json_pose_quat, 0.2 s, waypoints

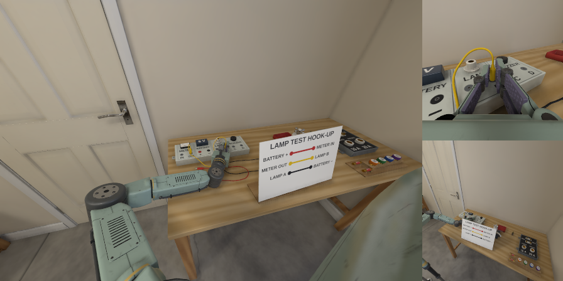R 708 -453 66, 66 -75 -7, -75 -66 -1, 11. Base. Head -33 36. Camera 228 -46 552, 68 -44 -59, -54 -84 0
{"arm": {"position": [0.708, -0.453, 0.066], "rotation": [0.279, 0.664, -0.302, 0.624], "gripper": 0.011}, "base": [0.000, 0.000, 0.000], "head": [-0.575, 0.628]}

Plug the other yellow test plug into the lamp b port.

{"arm": {"position": [0.708, -0.453, 0.067], "rotation": [0.275, 0.674, -0.306, 0.614], "gripper": 0.000}}
